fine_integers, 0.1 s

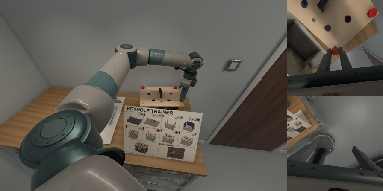R 467 -234 502, 0 0 -100, 0 -100 0, 128. L 665 288 221, 0 0 -100, 98 19 0, 26. Base. Head 47 41. Camera 113 62 722, 51 56 -66, 74 -68 0
46681,-23420,50177,-31382,7,24,12800,66523,28848,22098,-20000,-24201,-18,2647,0,0,0,8279,7155

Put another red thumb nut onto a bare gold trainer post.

46681,-23428,50173,-31386,7,5,12800,66508,28859,19886,-20018,-24221,-42,0,-2,5,-2,8276,7154
